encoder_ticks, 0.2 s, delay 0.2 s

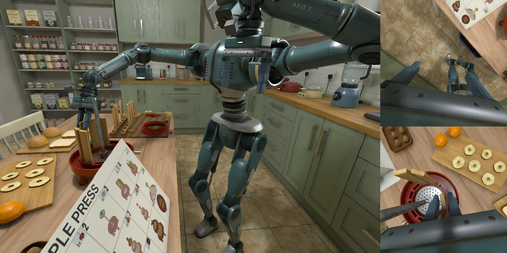R joints 99 27 -129 55 -48 42 152, 677 -222 210, 36 28 -89, 63 -78 0, 22. L joints 125 73 -96 122 114 -107 52, 329 307 420, 0 0 -100, 0 -100 0, 110. Torso joints 466. Base. Camera 743 633 490, -56 -75 -35, -81 59 2
3174,2354,575,2670,1501,2527,3783,22,3466,2882,955,3442,3340,828,2643,110,466,0,0,2048

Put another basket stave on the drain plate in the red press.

3256,2422,568,2748,1491,2568,3780,22,3467,2881,955,3442,3341,828,2644,110,466,0,0,2048
